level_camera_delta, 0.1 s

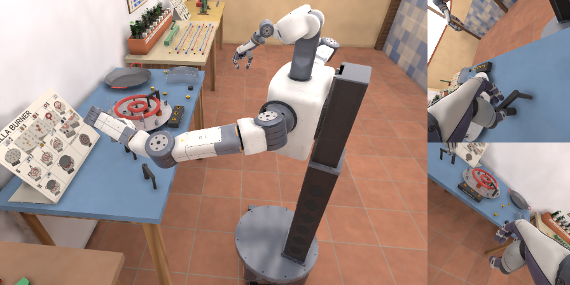R 152 600 1400, 0 100 0, -99 0 13, 34, tips 15 22 124, 24 71 125, 6 71 125, -10 40 66, -22 40 60. L -384 743 938, -20 95 23, -77 0 -64, 20, tips 16 -31 123, 23 -65 125, 6 -67 125, -10 -40 65, -21 -39 58. Base. Camera 819, 0 63 78, 100 1 0

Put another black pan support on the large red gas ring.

R500500500500500500499t500500500i500501500m500501500l500500500 L500505500500500500510t500507501i500496500m500498501r500500501l500500501 B500500500
